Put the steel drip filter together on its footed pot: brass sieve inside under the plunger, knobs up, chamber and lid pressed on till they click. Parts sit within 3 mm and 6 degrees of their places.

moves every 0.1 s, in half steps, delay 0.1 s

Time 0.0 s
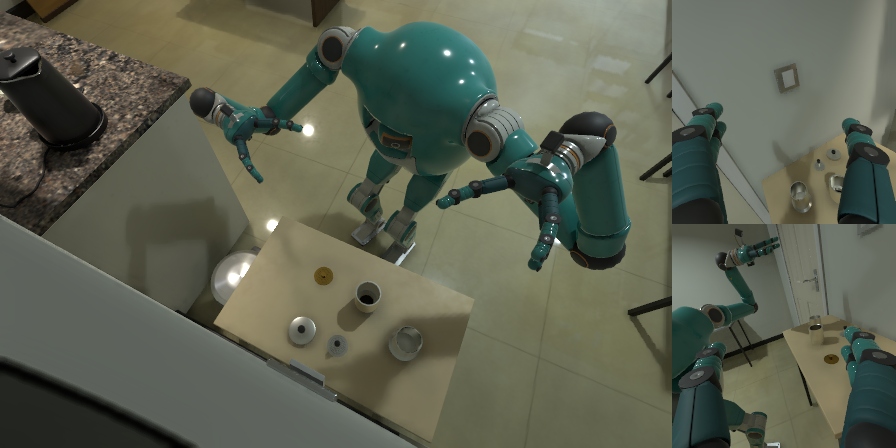C561 R466651379579507440440522423126t500425646i512574647m488574647e443702456 L555605307425507434438529573126t500575645i512426647m488426647e637662325

hold
R500494500e495492505 L500494500
R500480502e489474517 L502482502e500484502
R500464502498500500500e489452523 L503464503498500500500e503468503
R500450502e491438523 L503450503498500502500e503456505
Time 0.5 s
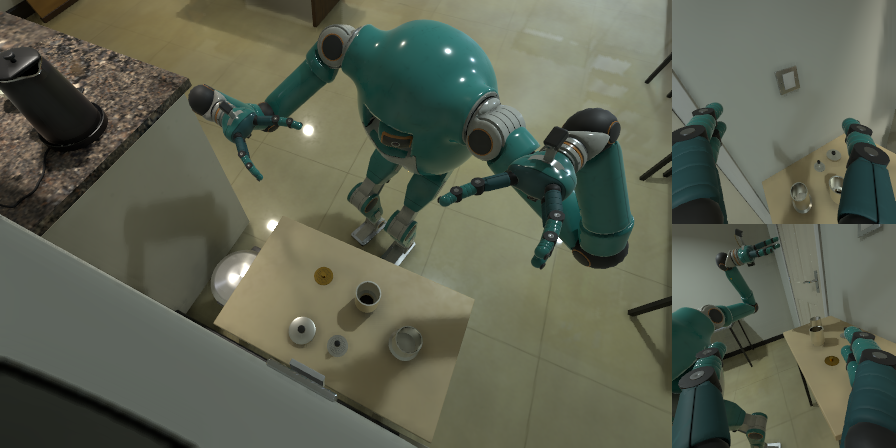C561 R466648379579507440440522423126t500425646i512574647m488574647e442700458 L556602307425507434438529573126t500575645i512426647m488426647e637661325

R502442502498500502500e490432519 L503442503e505444505
R502444500e493434514 L503446503e508444506
R500450500e499440513 L503450503500500500500e508450508
R500454502e505444513 L502454502498500500500e508456510
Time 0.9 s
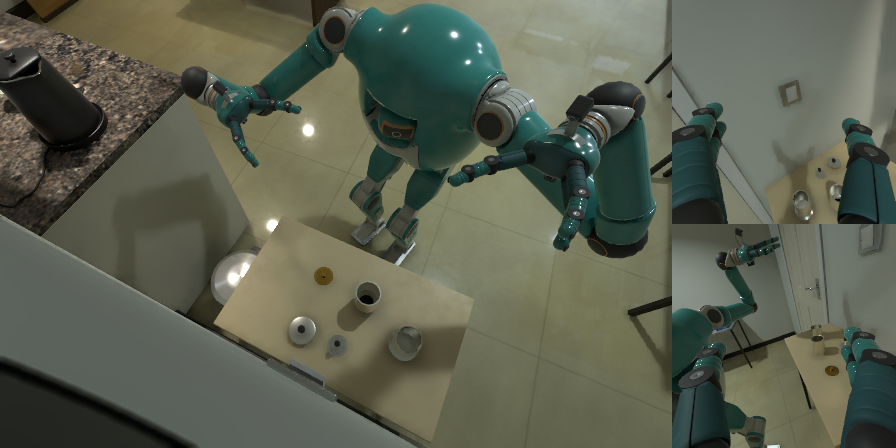C561 R466634379579507440440521423126t500425646i512574647m488574647e439682462 L556588308425506434438529573126t500575645i512426647m488426647e638647326

R500456502e507444513 L500456502e509458512
R500458500e509444512 L500458502e511456514
R500460500e511444512 L500460500e514456515
R500462500e513444513 L498464498e517456519
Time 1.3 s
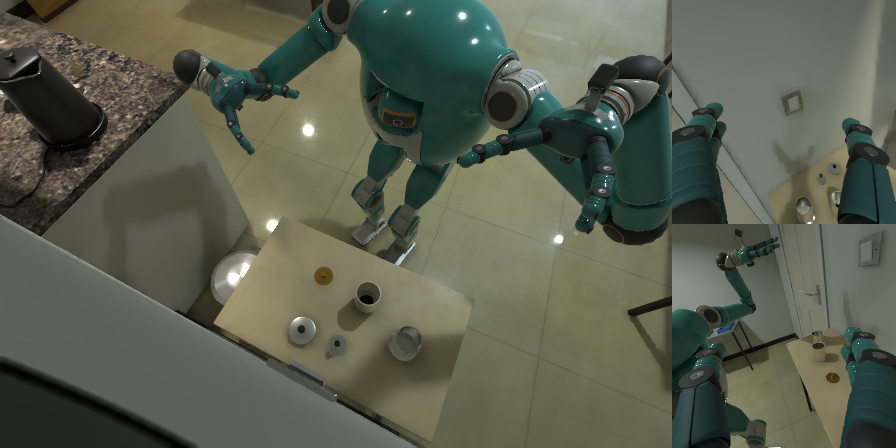C561 R466624379579507440440521423126t500425646i512574647m488574647e441670465 L557578308425505434438529573126t500575645i512426647m488426647e641637329

R500474498e518448514 L495474497502500500500e517462523
R497494497502500498500e522462514 L494492493503500497500e517476521
R497508495503500497500 L494506491e511490514
R497510497 L494510493e505500505
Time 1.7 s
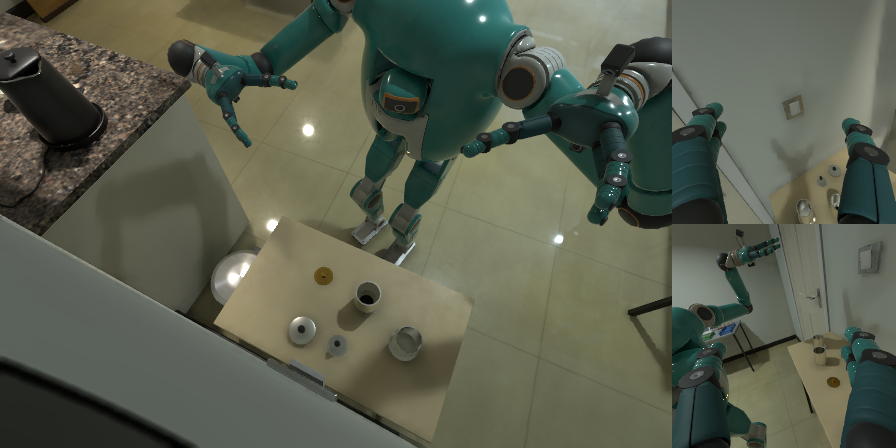C561 R466621379580507440440522423126t500425646i512574647m488574647e444662467 L556575307425507434438529573126t500575645i512426647m488426647e643631332

Le498500498
hold
L503494503500500500500
B502499502
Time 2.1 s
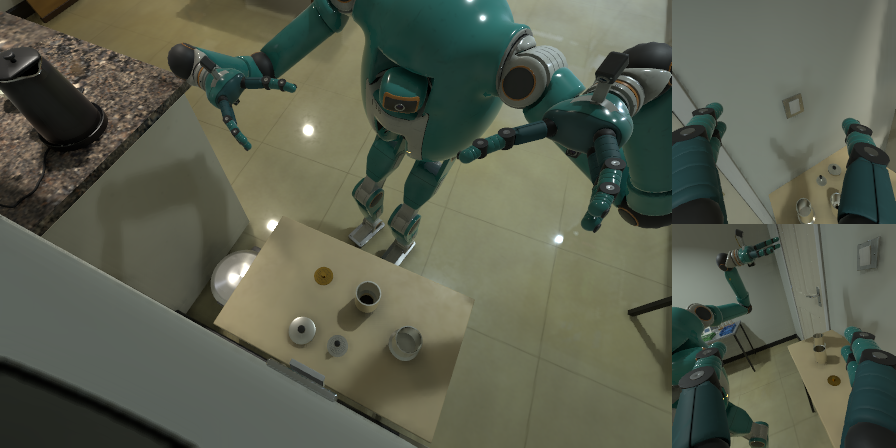C561 R466623379580507440440523423126t500425646i512574647m488574647e445663467 L555576307425507434438529573126t500575645i512426647m488426647e644631333

B510496509
B523492521
B537488533
B548484542
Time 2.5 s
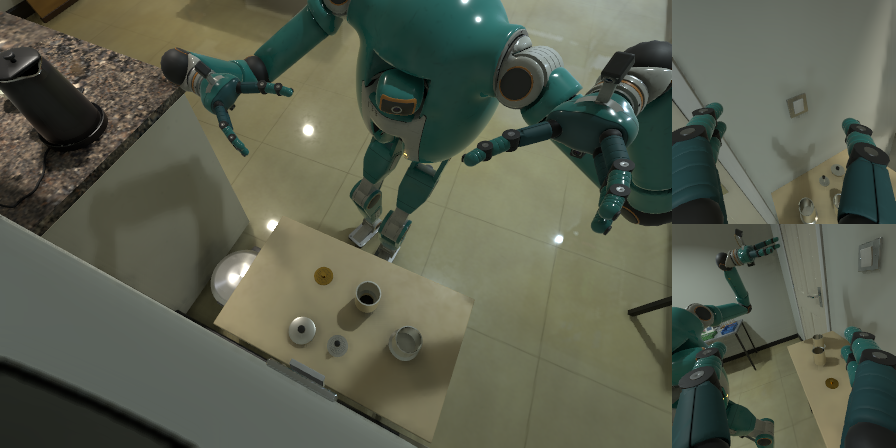C561 R463622372582507443443522421126t500425646i512574647m488574647e440662462 L556576304428507431435529571126t500575645i512426647m488426647e643631333

B554482549
B557481552
B557482552
B553483547
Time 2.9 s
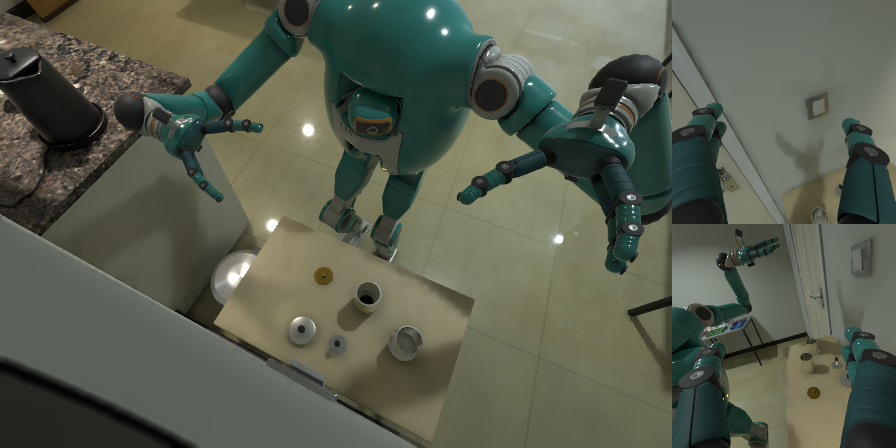C561 R452622342590507458457522413126t500425646i512574647m488574647e414662424 L555576290440507420425529559126t500575645i512426647m488426647e636631334

B545485540
B533489531
B520493519
hold
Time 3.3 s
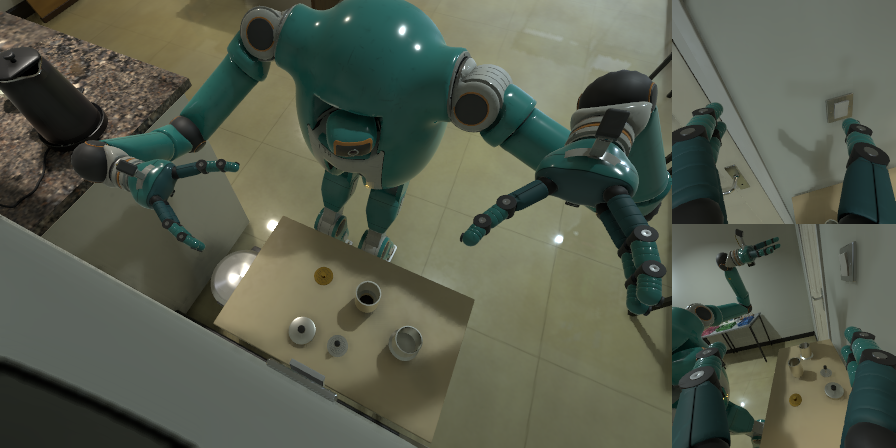C561 R448623324594507467466523409126t500425646i512574647m488574647e402662402 L555576282448508415419529552126t500575645i512426647m488426647e633631334

hold
hold
hold
hold
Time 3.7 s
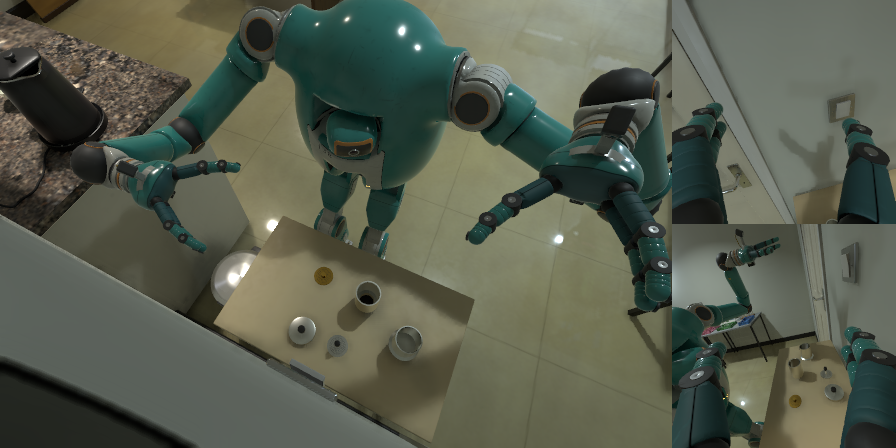C561 R449622325594507466466522409126t500425646i512574647m488574647e402662403 L556576283448507415419529552126t500575645i512426647m488426647e633631334

hold
hold
hold
hold
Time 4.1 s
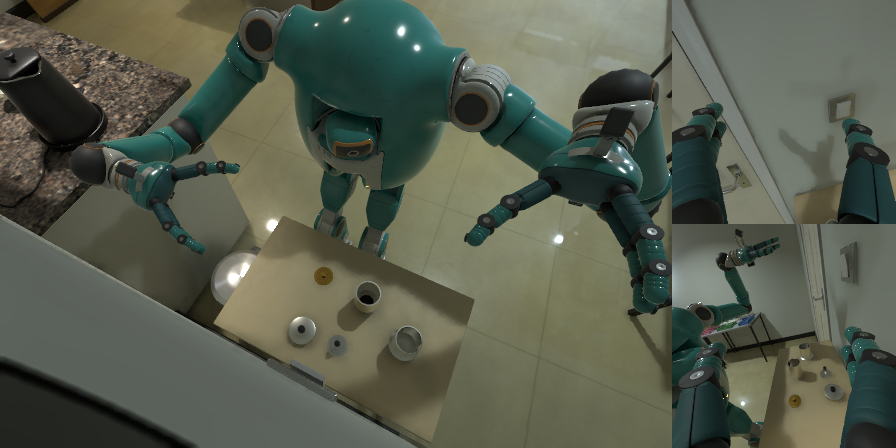C561 R449622324594507466466522409126t500425646i512574647m488574647e402662403 L556576282448507415419529552126t500575645i512426647m488426647e633631334

hold
E497503
E487513
E476524
L500500500 E474526
hold
